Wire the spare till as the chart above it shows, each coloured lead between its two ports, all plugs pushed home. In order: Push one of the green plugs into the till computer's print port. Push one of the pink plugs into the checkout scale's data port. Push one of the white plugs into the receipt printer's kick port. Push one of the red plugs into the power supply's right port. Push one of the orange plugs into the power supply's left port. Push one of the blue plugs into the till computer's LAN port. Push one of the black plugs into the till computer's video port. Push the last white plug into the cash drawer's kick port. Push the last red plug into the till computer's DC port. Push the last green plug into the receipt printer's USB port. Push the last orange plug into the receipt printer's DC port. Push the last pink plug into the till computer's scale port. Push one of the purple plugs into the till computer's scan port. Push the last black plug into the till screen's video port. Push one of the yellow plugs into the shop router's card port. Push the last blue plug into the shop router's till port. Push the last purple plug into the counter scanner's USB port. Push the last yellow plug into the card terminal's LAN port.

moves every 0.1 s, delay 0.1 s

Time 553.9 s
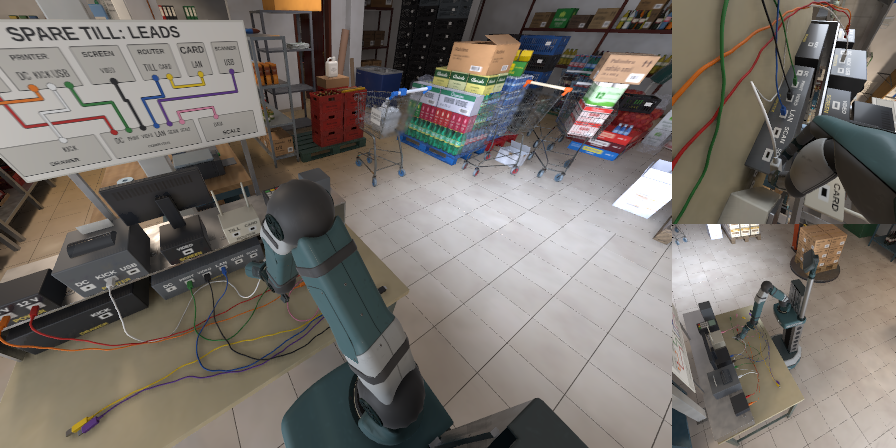C542 R432666377497558581400499497001t515533624i516558625m506540569e488552313 E472542

R469491458496491501500
R468491458496490501500
R468491458496490500500
R469491458496491500500
R469491458496491501500
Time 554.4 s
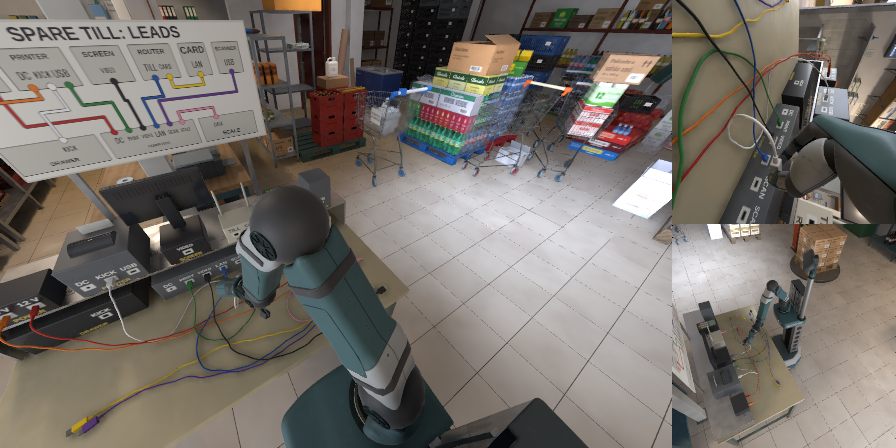C542 R416661355484563576402498481001t515533624i516558625m506540569e486548301 E472542

R472492462497492500500
R476493468497493500500
R481494474498494500500
R485496480499496500500
R491498488499498500500
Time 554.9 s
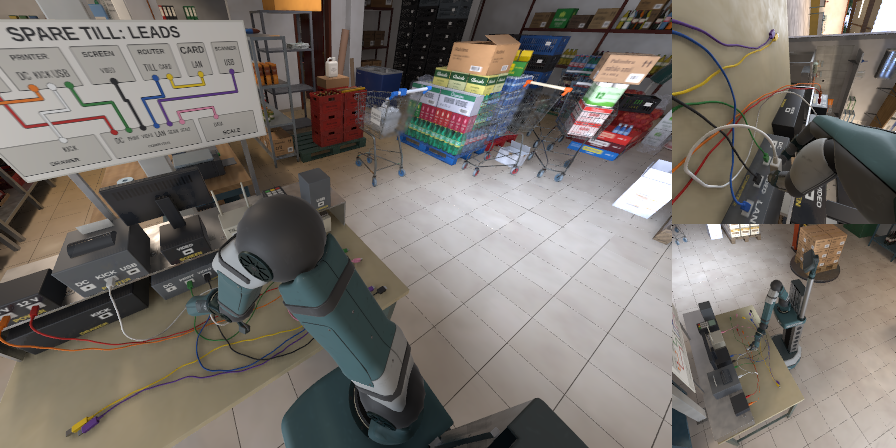C542 R403657339474566570405496469001t515533624i516558625m506540569e485545294 E472542

hold
hold
R500500499500500500500
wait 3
B505500505
B515500515
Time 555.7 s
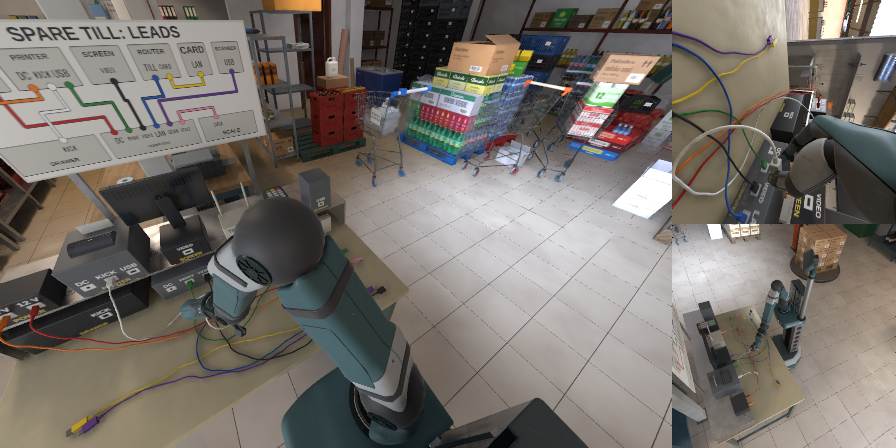C542 R402657337473567569405496468001t515533624i516558625m506540569e485545292 E472542

B523501524
R499501501 B522500523
R500500500 B512500512
hold
hold
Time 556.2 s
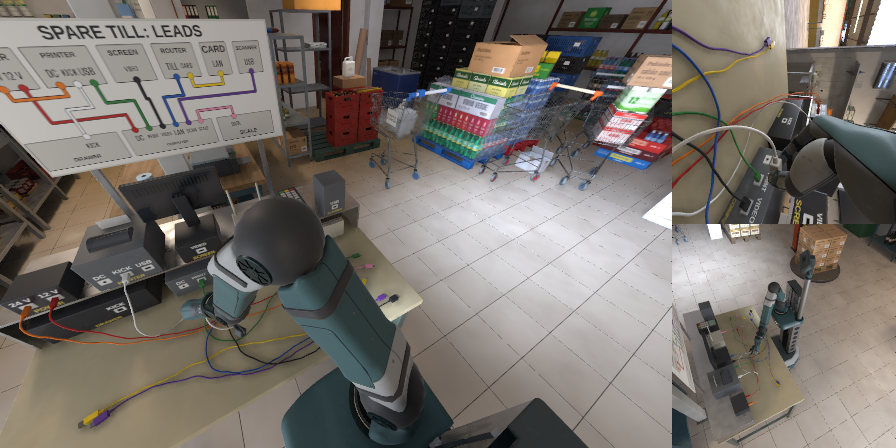C542 R402657336474567569405496468001t515533624i516558625m506540569e485545292 E472542

hold
hold
hold
hold
hold
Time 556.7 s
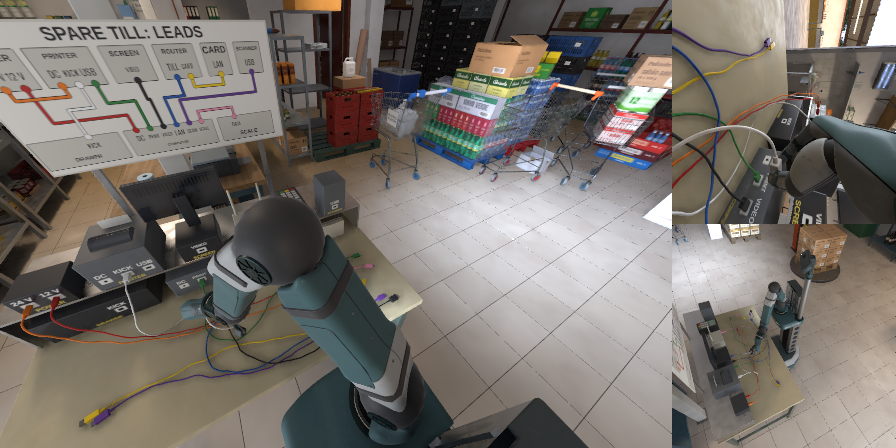C542 R402657337473567569405496468001t515533624i516558625m506540569e485545292 E472542

hold
hold
R500500498
R500500487499498501500
R498499475497497501500
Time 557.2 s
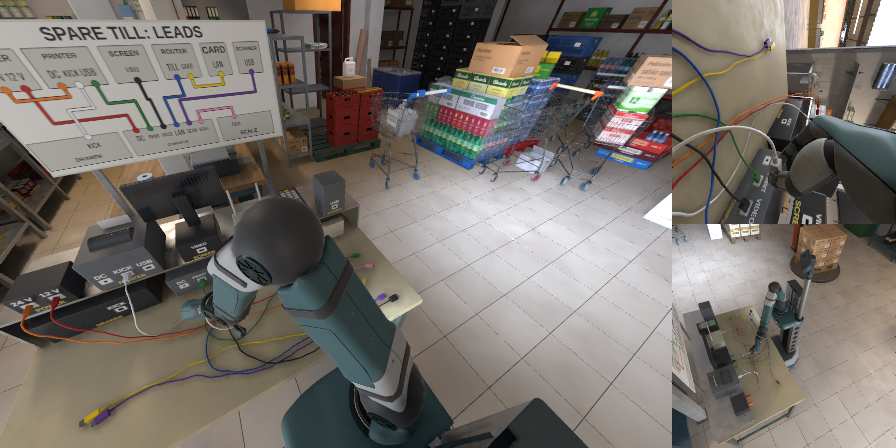C542 R402657336473567569406496467001t515533624i516558625m506540569e485545292 E472542

R493499464496495501500
R487500458495494502500
R476501459496493502500
R466501463497492501500
R459501467498493500500
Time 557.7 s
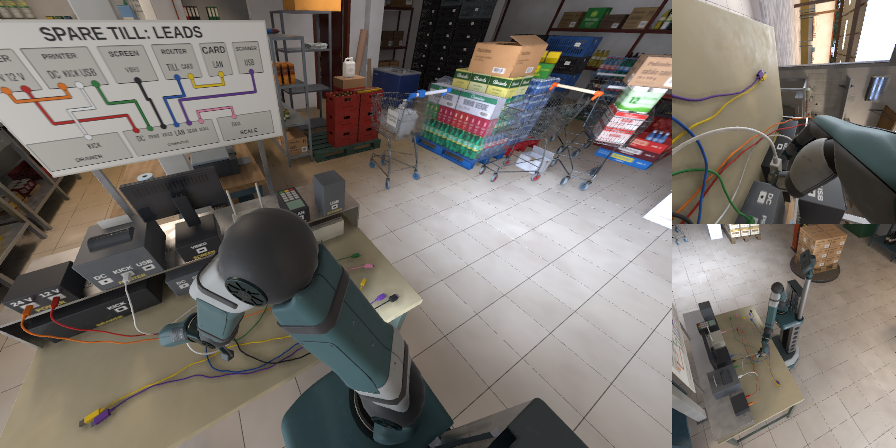C542 R393657317464571561410491458001t515533624i516558625m506540569e483545287 E472542

R456501470498493500500
R454501473499494501500
R453503475500494501500
R452506480501495500500
R451510487502495500500
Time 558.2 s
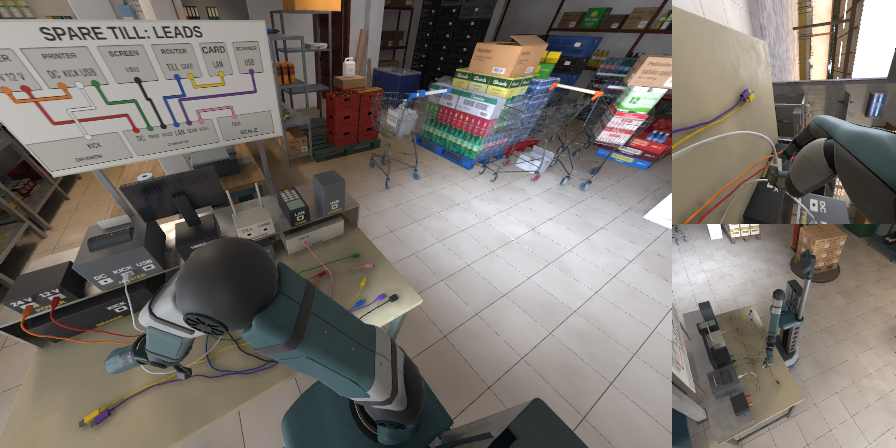C542 R370659303458572556415490448001t515533624i516558625m506540569e472552283 E472542

R452515496503497500500
R454520505503498500500
R457523514504499500500
R460524521504500500500
R463523526504500500500
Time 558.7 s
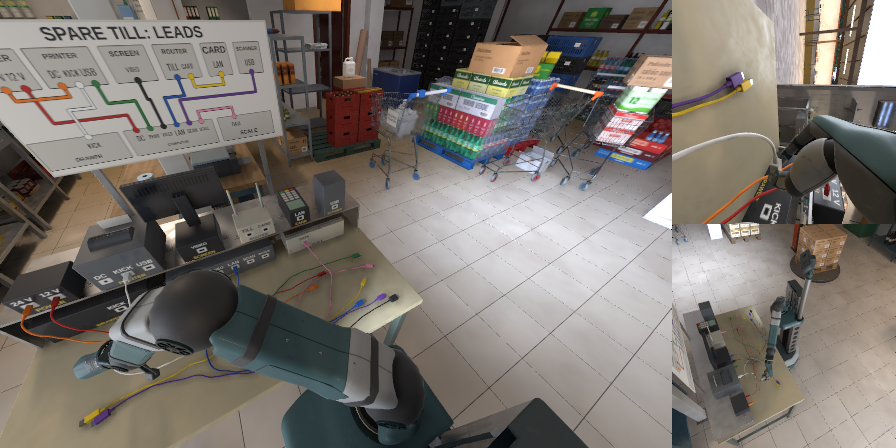C542 R345668306456569558417494444001t515533624i516558625m506540569e456569284 E472542

R465520528504501500500
R471515528503502500500
R478510526
R484506521502502501500
R488504517
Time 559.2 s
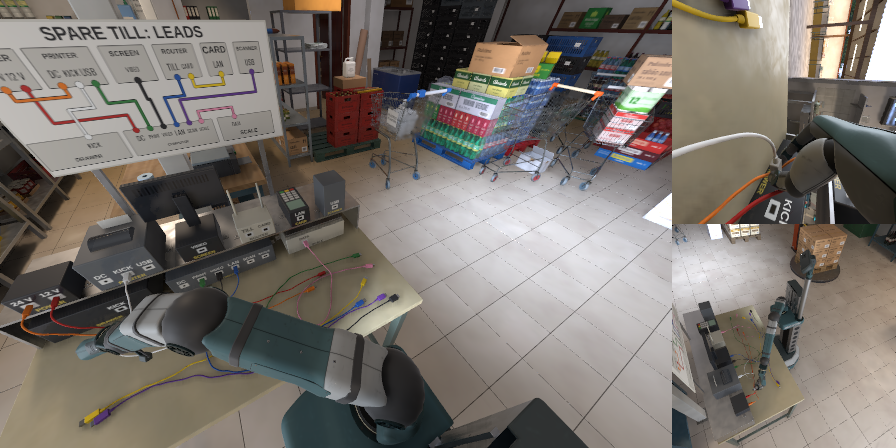C542 R330677320459567562416498446001t515533624i516558625m506540569e446588290 E472542

R491502513501501500500
R494501510
R497501505
R499500502
hold
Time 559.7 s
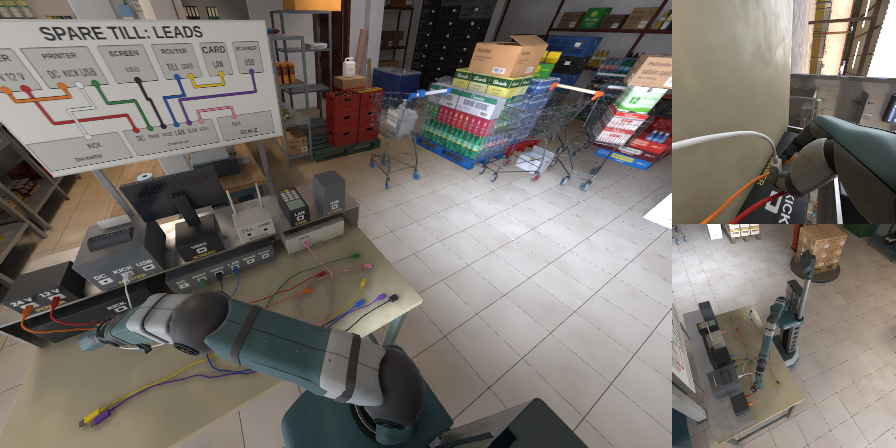C542 R326678325459566563415498447001t515533624i516558625m506540569e444595292 E472542

hold
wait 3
R499500511498503502500
R497500520496505504500
R496500520497505503500
R494499514
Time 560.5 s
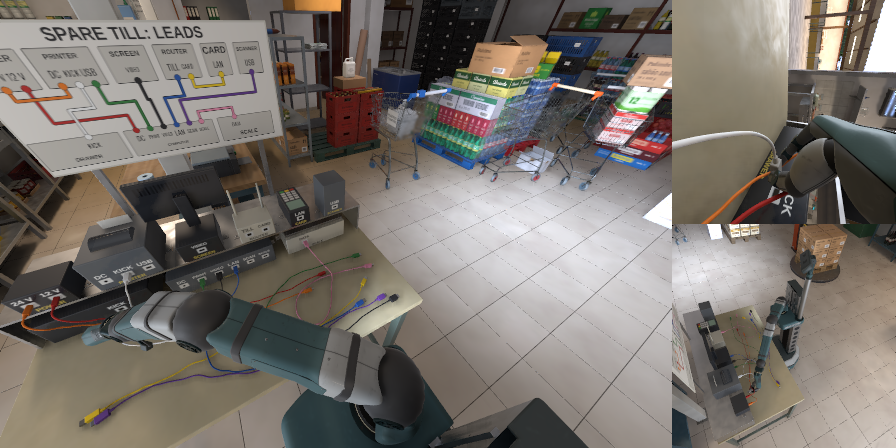C542 R326678329460566563413495451001t515533624i516558625m506540569e444597294 E472542

R495500509
R497500507501500500500
R498500506
R498500504500500500500
R498500504
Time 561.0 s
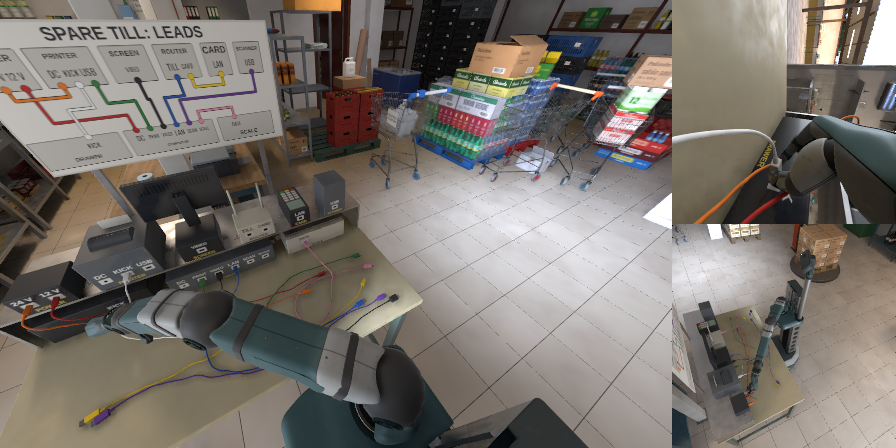C542 R323678334461566564412494453001t515533624i516558625m506540569e444601296 E472542

R498500504500500500500
hold
R500500502
hold
hold
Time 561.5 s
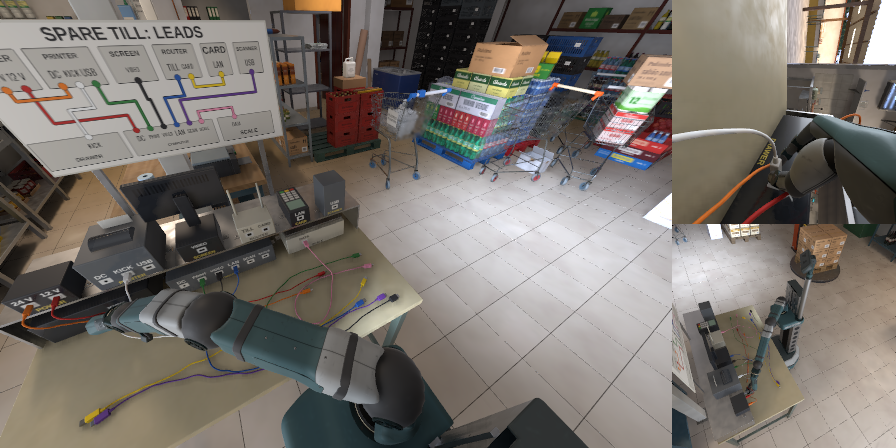C542 R323678335461566564412494453001t515533624i516558625m506540569e443602297 E472542

hold
R498500507500501500500
R497501513
R497501515500502500500
R498501512
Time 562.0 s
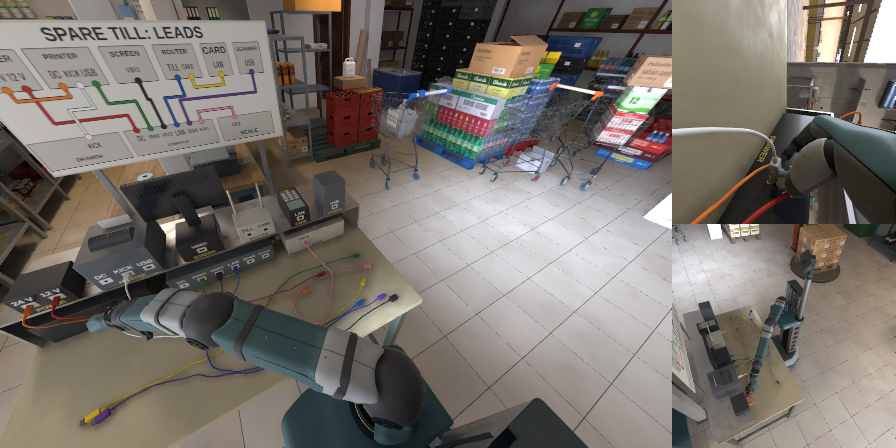C542 R322678338462566565412494454001t516533624i516558625m506540569e443604298 E472542

R500501510
R500502511500501500500m500497502
R499502510
R498500510m500497502
Rm500498503
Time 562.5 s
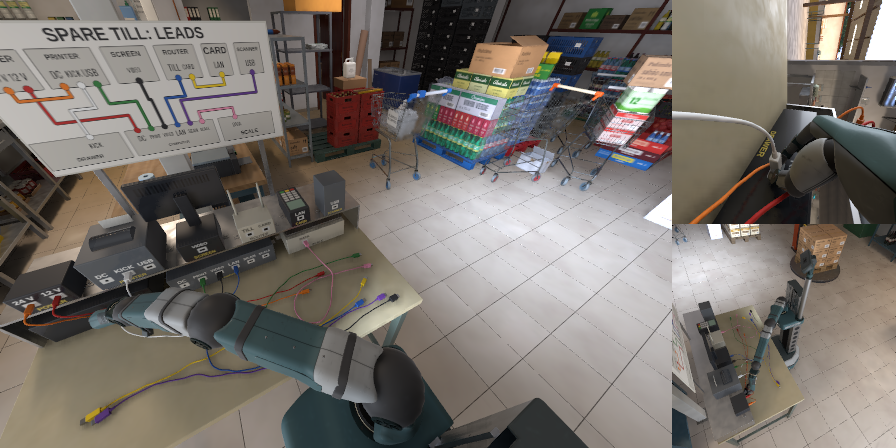C542 R321678340463566565411495455000t516534623i516559625m506538570e443607299 E472542

R499501511m500498503
Ri501491497m500498503
hold
hold
R499501507
R499500502500500500500
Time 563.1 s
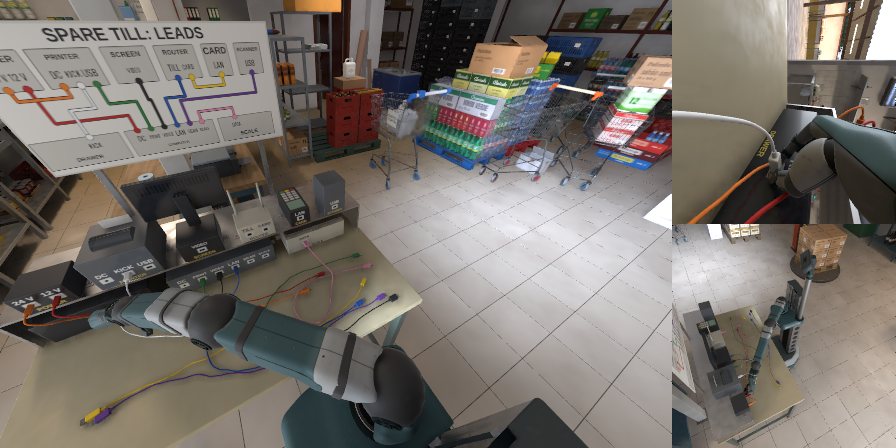C542 R321678340463566565411495455000t517534623i516559625m506535575e443607299 E472542

R500500499
R501500498501499500500m500499501
hold
R500500499
hold
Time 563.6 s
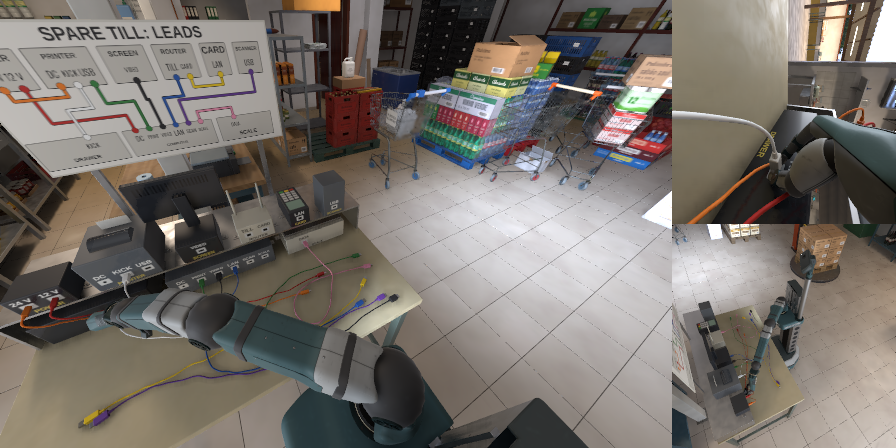C542 R321678338462566565412495454000t516534623i516559625m506534576e443606298 E472542

R500500499
hold
hold
hold
Rt499490501i499511501m500509499
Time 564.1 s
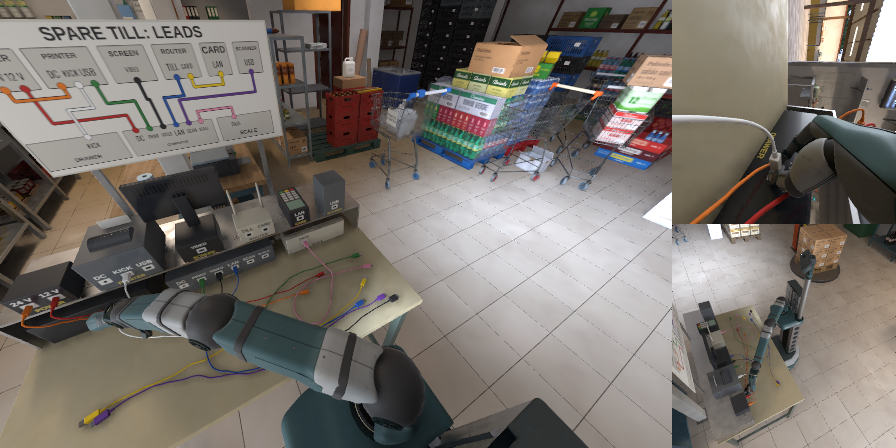C542 R321678338462566565412495454000t516534623i516559625m506534576e443606297 E472542

R501499500t499488501i499513501
Rt499487501i499514500
R501500501t500495500i500505500m500502499
Rt500501500i500499500m500501500
hold
